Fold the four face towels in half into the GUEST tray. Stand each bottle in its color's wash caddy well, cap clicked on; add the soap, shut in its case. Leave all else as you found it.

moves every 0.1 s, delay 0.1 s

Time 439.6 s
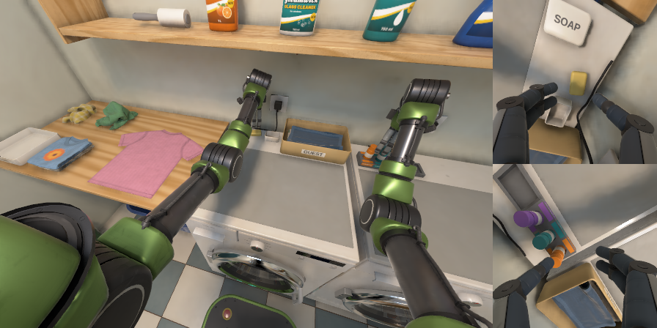C547 R630609380500600499435500424062t500460645i512539646m488539646e591606304 L511623438500600505493495600052t500535645i512467646m488466646e482591340

L501516504500501500500
L500515503500501500500
L500514501499501500500
L500514501
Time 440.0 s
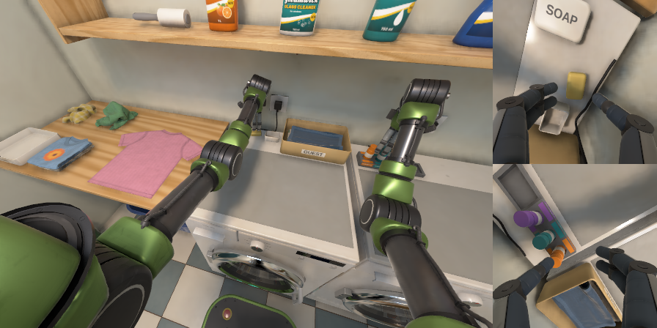C547 R630609380500600499435500424062t500460645i512539646m488539646e591606304 L511629440500600504494496600052t500535645i512467646m488466646e482590340

L500513500
L500514500t500499500m500501500
L500513499
L500513499
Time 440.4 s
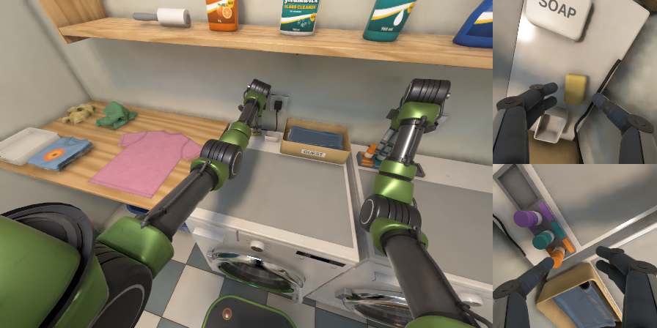C547 R630609380500600499435500424062t500460645i512539646m488539646e591606304 L512633441500600503494497600051t500535645i512467646m488466646e482590340

L499512499
L499511499
L499509499
L499507498
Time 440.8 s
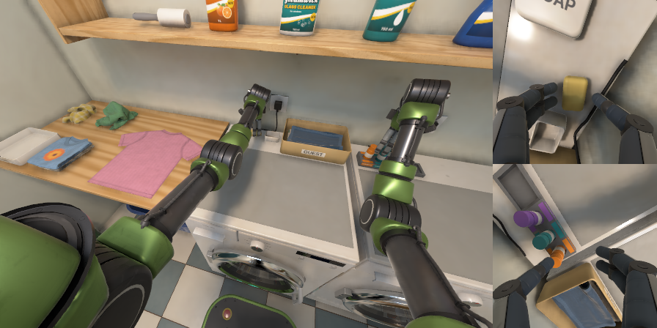C547 R630609380500600499435500424062t500460645i512539646m488539646e591606304 L512637441500600503494497600051t500534645i512467646m488467646e482590340

L499505498
L499504498
hold
hold
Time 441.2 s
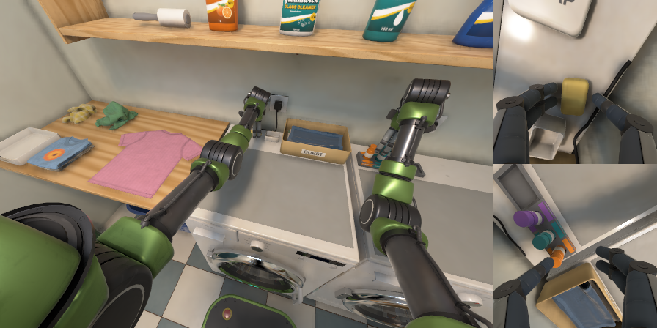C547 R630609380500600499435500424062t500460645i512539646m488539646e591606304 L512640441500600503494497600051t500534645i512467646m488467646e482590340

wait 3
L499499497
L500499496
hold
hold
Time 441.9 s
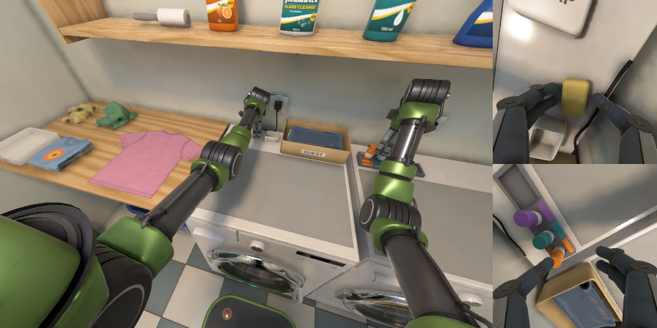C547 R630609380500600499435500424062t500460645i512539646m488539646e591606304 L512640441500600503494497600051t500534645i512467646m488467646e482591340

hold
Lt500498500i500502500m500502500
Lt500496500i500504500m500505500
hold
Lt500496500i500504500m500505500
Lt500496500i500504500m500505500
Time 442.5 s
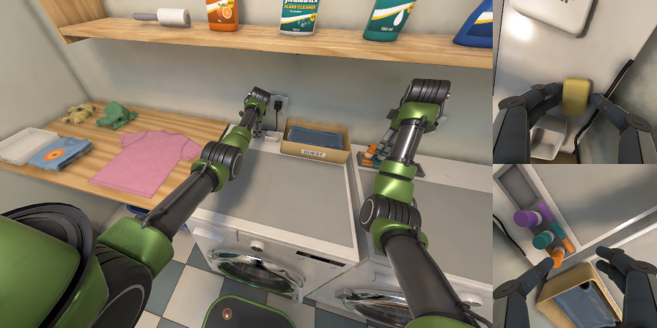C547 R630609380500600499435500424062t500460645i512539646m488539646e591606304 L512640441500600503494497600044t500531645i512470646m488470646e483591340

Lt500496500i500504500m500505500
Lt500496500i500504500m500505500
Lt500496500i500504500m500504500
Lt500501500i500504500m500499500
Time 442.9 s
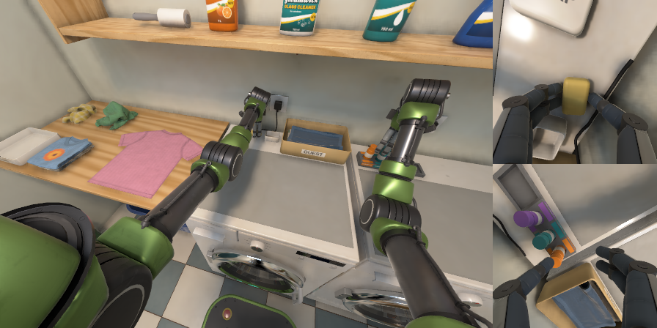C547 R630609380500600499435500424062t500460645i512539646m488539646e591606304 L512640441500600503494497600036t500527645i512473646m488475646e483591340

Li500504500m500499500
Lt500498500i500501500m500502500
Lt500490498i500504499m500507498
Lt500484496i500507498m500512497
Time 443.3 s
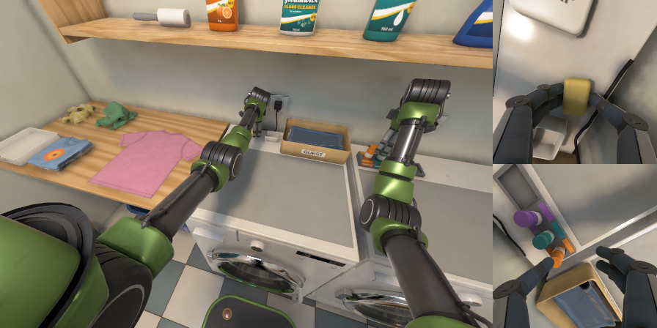C547 R630609380500600499435500424062t500460645i512539646m488539646e591606304 L512640441500600503494497600036t500528645i512476646m488475647e483591340

Lt500484495i500510497m500512497
Li500511497m500513497
Li500512497
hold
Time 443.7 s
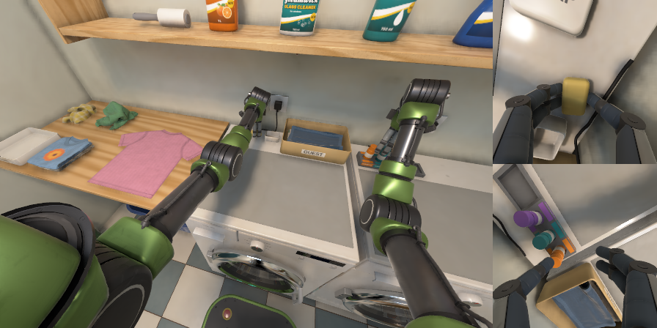C547 R630609380500600499435500424062t500460645i512539646m488539646e591606304 L512640441500600503494497600032t500525645i512476646m488476647e483591340

Lm500513496
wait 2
L499497498
L499495498
L499493498
L499491497
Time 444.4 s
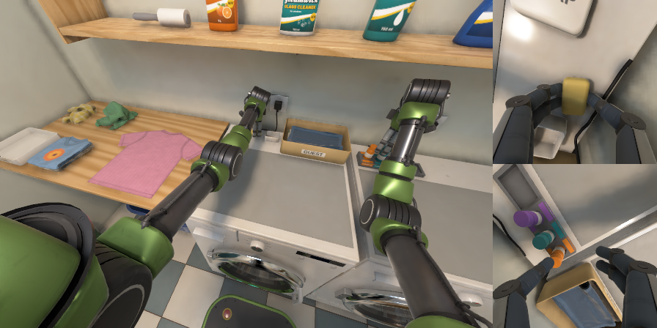C547 R630609380500600499435500424062t500460645i512539646m488539646e591606304 L512639441500600503494497600032t500525645i512476646m488476647e483591340

L500489497
L500487497
L500486497
L501486497
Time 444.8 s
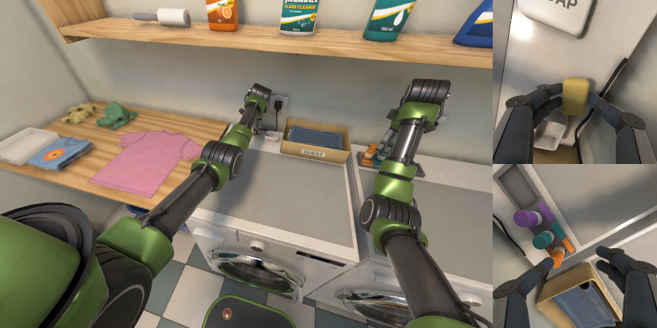C547 R630609380500600499435500424062t500460645i512539646m488539646e591606304 L512635441500600503494497600032t500525645i512476646m488476647e483590340

L501487497
L502488497
L502491497
L503493496500501500500
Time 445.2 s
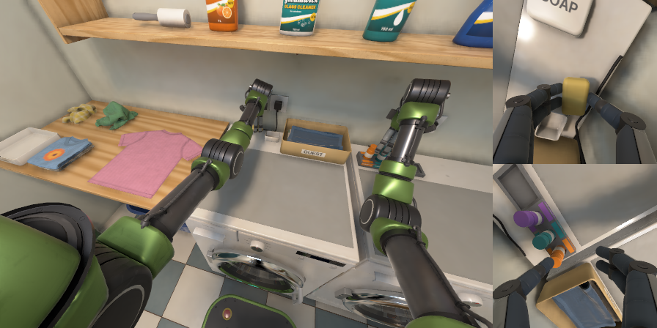C547 R630609380500600499435500424062t500460645i512539646m488539646e591606304 L513632440500600503494497600032t500525645i512476646m488476647e483589340

L506494495500504500500
L511495492500507500500
L517496490500509500500
L522497487500510500500
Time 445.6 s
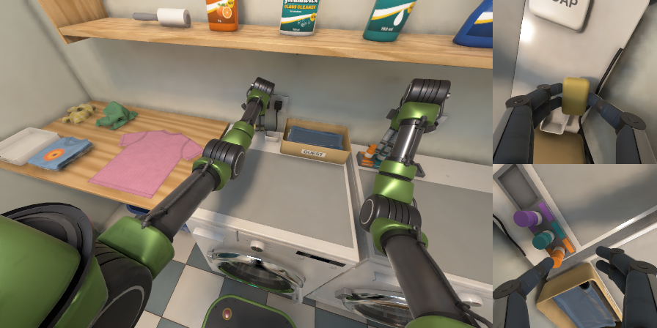C547 R630609380500600499435500424062t500460645i512539646m488539646e591606304 L516630439500600503500497600032t500525645i512476646m488476647e484589340

L525497486500511500500
L526497486500511500500
L525497487500510499500
L522497488500510499500
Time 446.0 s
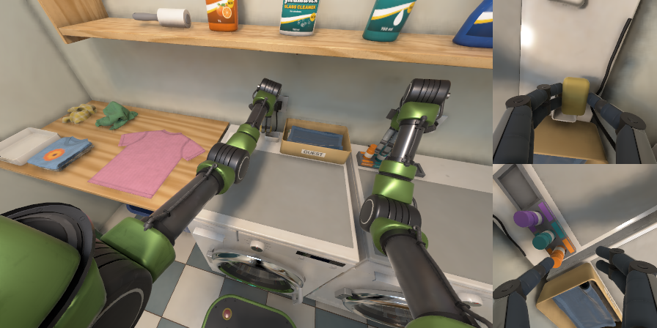C547 R630609380500600499435500424062t500460645i512539646m488539646e591606304 L525629435500600503512497599032t500525645i512476646m488476647e487591338

L517499490500508499500
L512499493500506500500
L508501495
L505502496
